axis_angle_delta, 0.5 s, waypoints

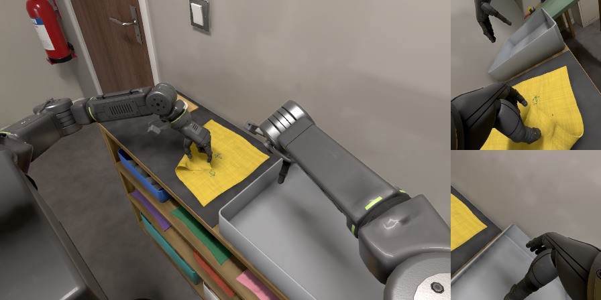R 557 -114 961, 0 0 -100, 100 0 0, 81, tips 13 -10 103, 18 89 104, 3 90 105, -11 90 102, -24 88 86. L 497 152 845, 0 0 -100, -47 88 -1, 30, tips 13 -10 105, 13 -68 106, 5 -37 62, -9 -33 55, -18 -33 50. Base. Camera 154 -286 1402, 52 50 -69, 71 -71 1

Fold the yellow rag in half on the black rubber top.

right rotation: 0.32 -0.95 0.00 0.1
left position: 0.0 0.0 -2.4; rotation: 0.15 -0.90 0.41 0.1; gripper: 2.8; thumb: 0.0 -0.1 0.0; index: 0.0 0.1 0.0; middle: 0.0 0.0 0.0; ring: 0.0 0.0 0.0; little: 0.0 0.0 0.1
base: 0.0 0.0 0.0
